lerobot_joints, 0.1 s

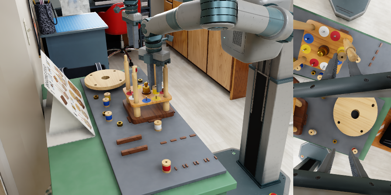R joints 105 58 -96 119 -80 92 48, 517 -313 214, 0 0 -100, 21 -98 0, 45. L joints 112 26 -115 111 -76 70 -72, 543 95 157, -1 0 -100, -49 87 0, 28. Torso joints 735. Base. Camera 917 1204 749, -25 -84 -48, -95 31 -5
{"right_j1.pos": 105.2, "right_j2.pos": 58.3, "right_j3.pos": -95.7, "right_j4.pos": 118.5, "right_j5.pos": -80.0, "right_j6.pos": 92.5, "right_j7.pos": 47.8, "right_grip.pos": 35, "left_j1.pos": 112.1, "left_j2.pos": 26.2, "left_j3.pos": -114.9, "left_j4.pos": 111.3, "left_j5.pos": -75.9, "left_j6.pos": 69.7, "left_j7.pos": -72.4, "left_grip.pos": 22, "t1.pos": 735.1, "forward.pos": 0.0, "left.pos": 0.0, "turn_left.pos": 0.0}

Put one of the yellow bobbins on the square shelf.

{"right_j1.pos": 105.2, "right_j2.pos": 58.3, "right_j3.pos": -95.7, "right_j4.pos": 118.5, "right_j5.pos": -80.0, "right_j6.pos": 92.5, "right_j7.pos": 47.8, "right_grip.pos": 35, "left_j1.pos": 111.4, "left_j2.pos": 26.2, "left_j3.pos": -115.3, "left_j4.pos": 111.4, "left_j5.pos": -76.8, "left_j6.pos": 69.2, "left_j7.pos": -72.0, "left_grip.pos": 18, "t1.pos": 735.2, "forward.pos": 0.0, "left.pos": 0.1, "turn_left.pos": 0.0}
